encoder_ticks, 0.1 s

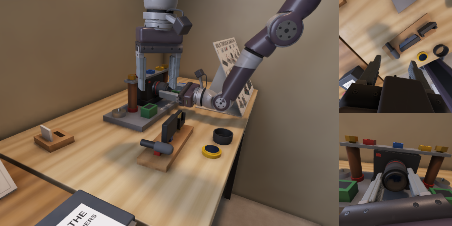R joints -9 105 38 15 15 -69 158, 633 -151 83, 100 -8 0, -8 -95 29, 53. L joints -6 53 23 67 0 36 -41, 540 138 193, 1 0 -100, -74 -67 -1, 66. Torso joints 864. Base. Camera 338 583 331, 32 -86 -40, -93 -37 5
1943,3246,2479,2214,2220,1267,3842,53,1977,2651,2307,2814,2045,2462,1577,66,864,0,0,2048

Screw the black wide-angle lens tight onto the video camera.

1944,3250,2474,2212,2217,1273,3864,48,1978,2652,2306,2812,2045,2464,1577,66,864,0,0,2048
